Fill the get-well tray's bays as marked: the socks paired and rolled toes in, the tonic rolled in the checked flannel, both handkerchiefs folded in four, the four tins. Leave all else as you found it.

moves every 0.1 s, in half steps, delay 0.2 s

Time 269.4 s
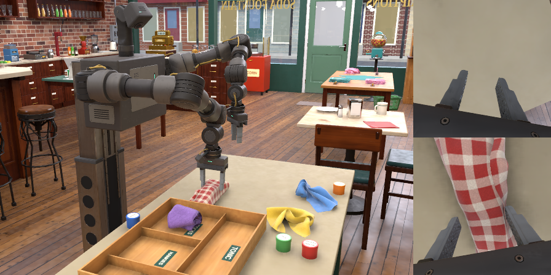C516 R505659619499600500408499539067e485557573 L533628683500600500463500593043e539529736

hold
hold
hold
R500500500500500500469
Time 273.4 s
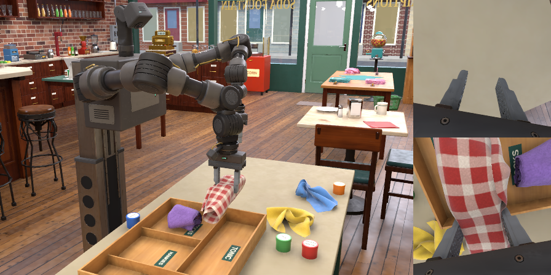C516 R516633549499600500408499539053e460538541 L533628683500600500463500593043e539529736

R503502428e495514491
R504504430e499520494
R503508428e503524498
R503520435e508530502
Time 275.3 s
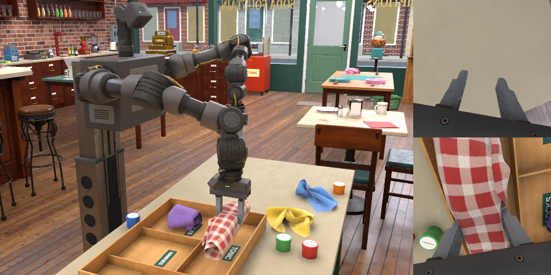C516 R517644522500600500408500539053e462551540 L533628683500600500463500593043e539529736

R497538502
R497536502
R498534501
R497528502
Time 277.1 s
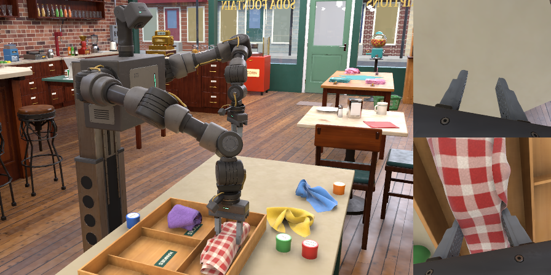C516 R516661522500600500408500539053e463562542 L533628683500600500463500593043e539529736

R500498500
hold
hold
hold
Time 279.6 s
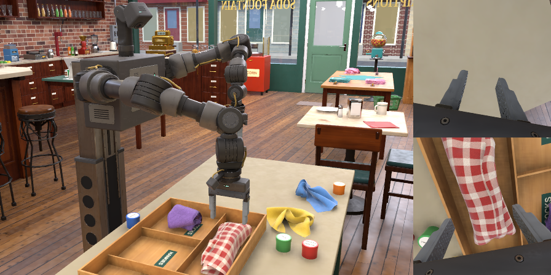C516 R516640522500600500408500539088e460550538 L533628683500600500463500593043e539529736

R500484500
hold
hold
hold
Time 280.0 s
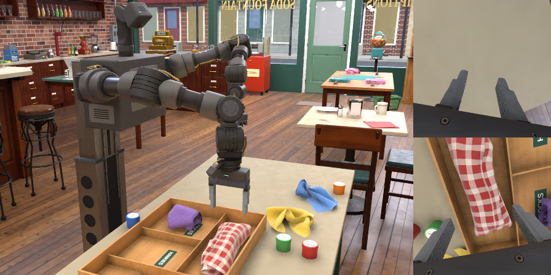C516 R516635522500600500408500539088e460547538 L533628683500600500463500593043e539529736

R502510499500500500497
R503522498500500500491
R507534496
R509540495500500500494
R509546492
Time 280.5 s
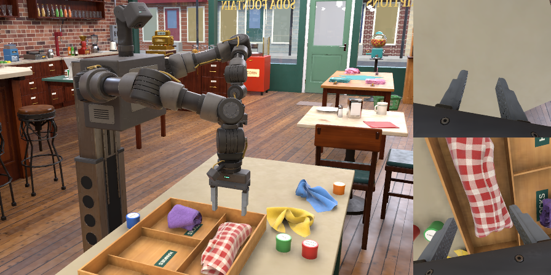C516 R517638522500600500408500539079e461550539 L533628683500600500463500593043e539529736

R509544492500500500497
R507534496
R505524497
R503512498
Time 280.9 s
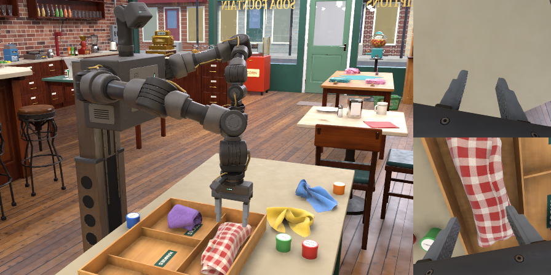C516 R518647520500600500408499539070e465557543 L533628683500600500463500593043e539529736

hold
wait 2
R498502501
R498506501
R498510501
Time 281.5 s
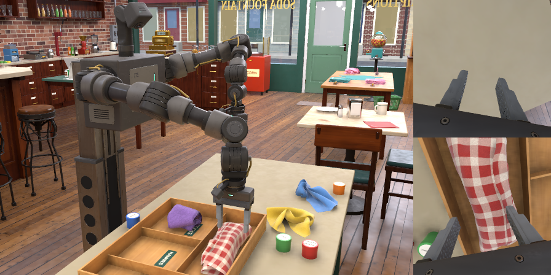C516 R519650520500600500408500539070e466558544 L533628683500600500463500593043e539529736

R497512499
R497512499
R496512500
R495510503
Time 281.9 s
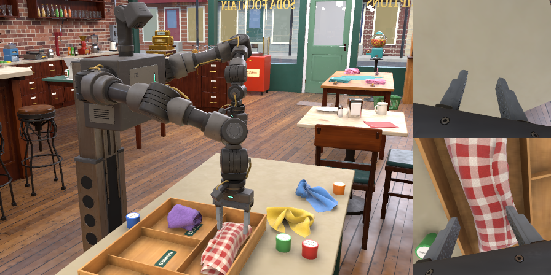C516 R519652520500600500408500539070e465560543 L533628683500600500463500593043e539529736

R493510504
R495510503
R497510502
R500510500
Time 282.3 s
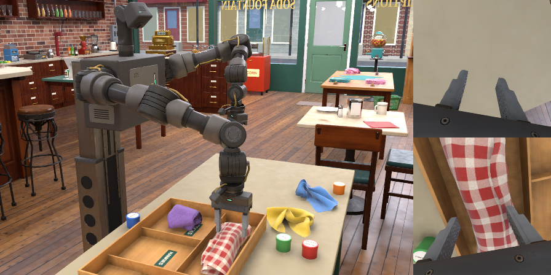C516 R518654521500600500408500539070e465561543 L533628683500600500463500593043e539529736

R500512500
R500512500
R500512500
R503512501
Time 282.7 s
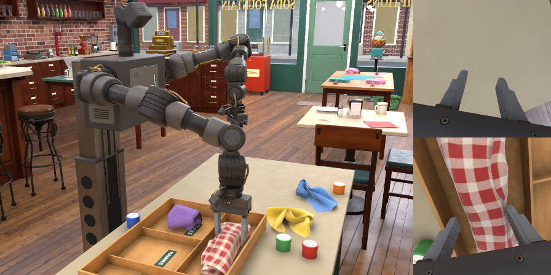C516 R517656521500600500408500539070e465563543 L533628683500600500463500593043e539529736

R503512501
R502512499
R502512499
R503512498
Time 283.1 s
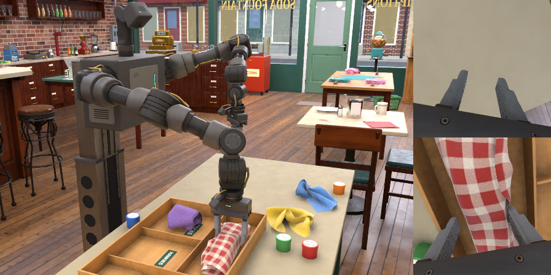C516 R518659521500600500408500539070e466565544 L533628683500600500463500593043e539529736

R502512499
R502512499
R502512499
R502512499
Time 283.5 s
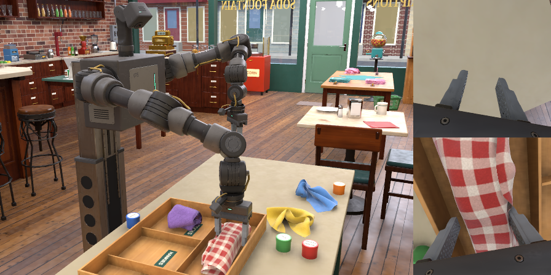C516 R518661521500600500408500539070e467566545 L533628683500600500463500593043e539529736

R500510500
hold
hold
hold
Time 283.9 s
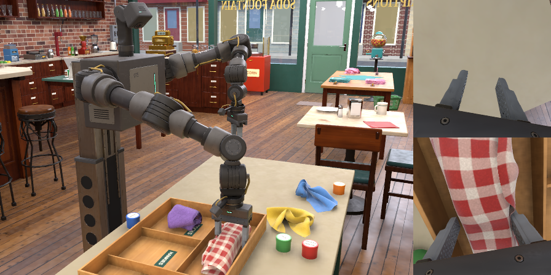C516 R518663521500600500408500539070e467568546 L533628683500600500463500593043e539529736

R498498501500500500510
R497496502500500500522
R494488501
R494478501500500500522
R496466500
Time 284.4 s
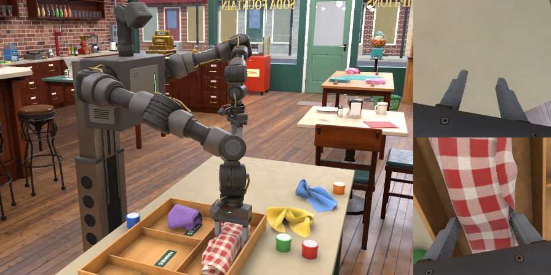C516 R518663521500600500408500539080e466567545 L533628683500600500463500593043e539529736

R498458501
R498456501
R501454502
R500456500
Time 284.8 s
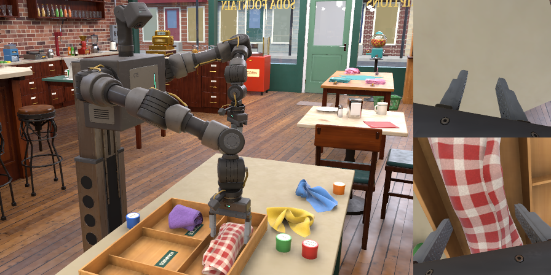C516 R517657521500600500408500539094e464563542 L533628683500600500463500593043e539529736

R500456500
R500456500
R500456500
R500456500e496464498
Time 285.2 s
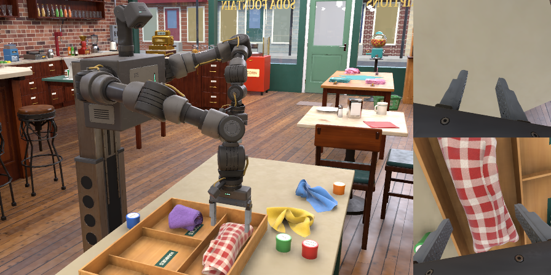C516 R517647521500600500408500539094e462555540 L533628683500600500463500593043e539529736

R498458501
R498466501
R500476500
R499488498
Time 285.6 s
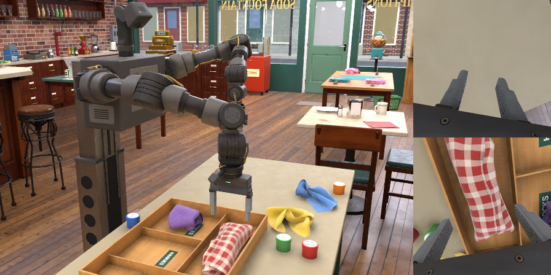C516 R517639521500600500408500539094e462550540 L533628683500600500463500593043e539529736

hold
hold
hold
R500498504500498500497 L500500493500492500500
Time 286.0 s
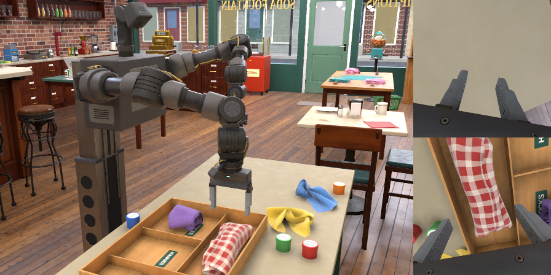C516 R517636521500600500408500539094e461548540 L533628683500600500463500593043e539529736

R502496508500496500494 L502500487500484500500
R503494510500492500500 L503500477500474500500
R504494511500490500497 L506500471500468500500
R504492514500488500500 L507500468500464500500
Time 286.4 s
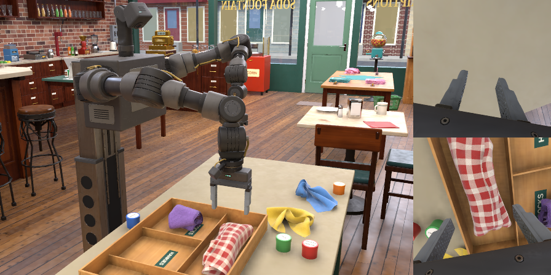C516 R517635522500600500407500536088e461547540 L533628681500600500453500588043e539529734

R505494516500488500497 L505502469500464500500
R505494516500490500500 L503502470500464500500
R505494516500490500497 L504500467500464500500
R505494516500488500500 L504500467500464500500
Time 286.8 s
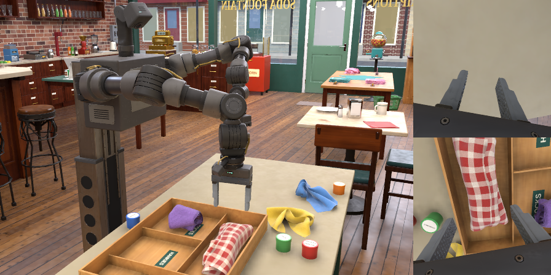C516 R518634525500600500404500529082e462546540 L534629674500600500432500574043e540531728

R505496516500488500496 L503502466499464498500
R504496514500488500500 L504502467499464498500
R503496517500488500497 L504502467500464500500
R503496517500488500500 L503502466500464500500
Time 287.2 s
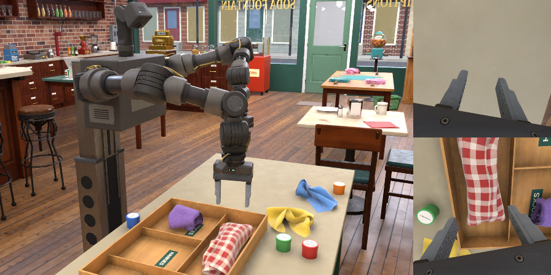C516 R519633528500600500402500521075e462545541 L535629667500600500416500554043e540532722

R505496516502488499496 L502504464500464500500
R505498516502488499500 L503504463500464500500e497502467
R504498519500488500497 L503502463500464500497
R504498519500488500500 L503502463499466498500
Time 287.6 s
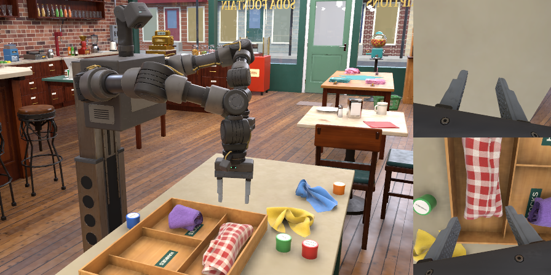C516 R520632532500600501401500512068e462544541 L536630660500600500405500530043e540534715

R502498520500488500497 L501504462499466498500
R503498521500486500500 L501504462500464500500
R505498520500486500496 L501504460500464500500
R505500520500486500500 L500504458500464500500
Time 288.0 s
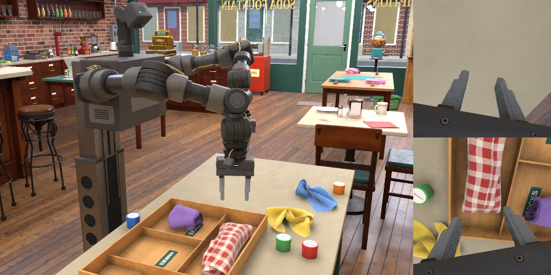C516 R521632536500600500400500503062e463543542 L536630652500600500400500505040e539536708

R504500523500486500497 L500504458500464500500
R504500523500486500500 L500504458500464500500
R504500523500486500497 L499506459499466498497
R503502521500488500500 L500506461499466498500
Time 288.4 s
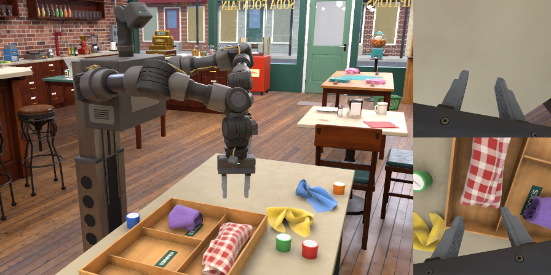C516 R522632539500600500400500494055e464542543 L536631645499600500402500482040e538538702

R503504521500488500500 L500506461499464498500
R502504520500486500500 L498506462500464500500
R503506521500486500495 L498508462500464500500
R505506520500488500500 L499508463500464500500e485506463
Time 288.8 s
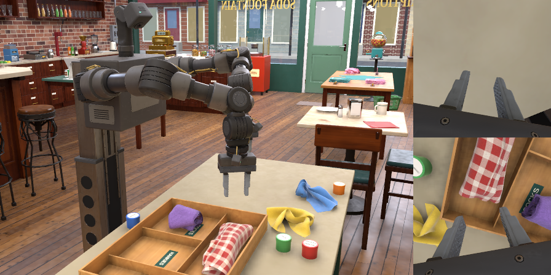C516 R523633544500600500401500485052e465542544 L536632636500600500409500458037e536541694

R503506521500488500500 L497508464500464500500e482498462
R502506520500488500500 L498508466500464500500e482502462
R501508521500488500495 L497508464499466498500e483512464
R502508520500488500500 L497508464499466498500e484518465
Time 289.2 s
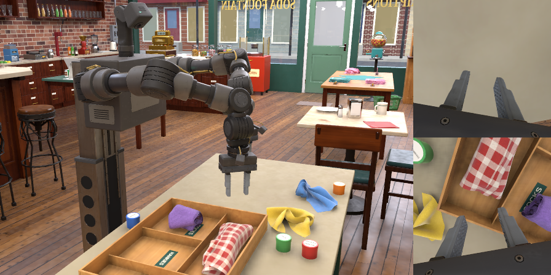C516 R524634548500600500403500476047e466542546 L536634629500600500423500436037e532543686

R502508520500488500500 L498510466500464500497e484516470
R502508520502488499500 L498510466500464500500
R501510521502488499496 L497510467500464500500
R502510520500490500500 L496508465499464498500
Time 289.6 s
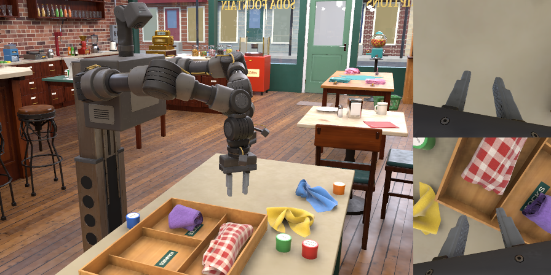C516 R524636552500600500405500468042e467543547 L535636621500600500442500418034e529545679

R502510520500490500500 L496510465499464498500
R502510520500488500500 L497510467500466500500
R501510518500488500500e509496511 L498510469500466500500
R500508516500492500500e509496511 L496508474500472500500
